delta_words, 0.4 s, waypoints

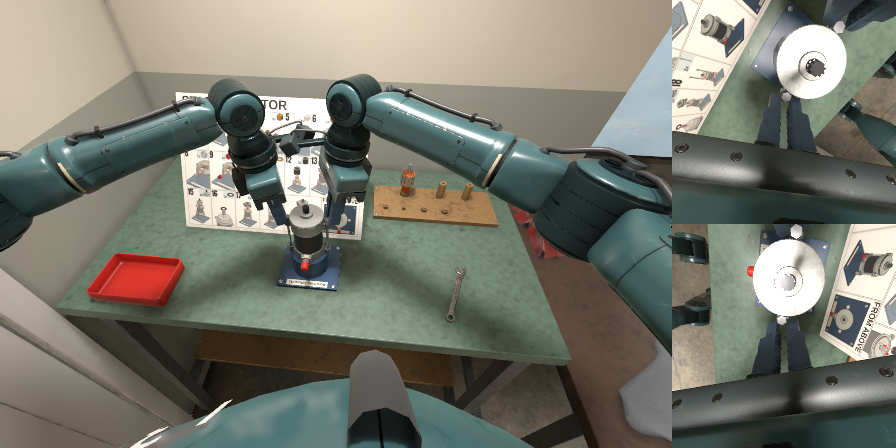R -5 394 406, -15 99 -5, -28 1 96, 9. L -102 395 407, 14 99 5, 29 0 -96, 9. Base. Head 6 46. Camera 1398, 0 72 70, 100 0 0

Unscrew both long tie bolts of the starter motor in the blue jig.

R left 1 down 1 near 6 cw 26 open 15 L right 1 away 5 cw 27 open 15 B500500500 E500499
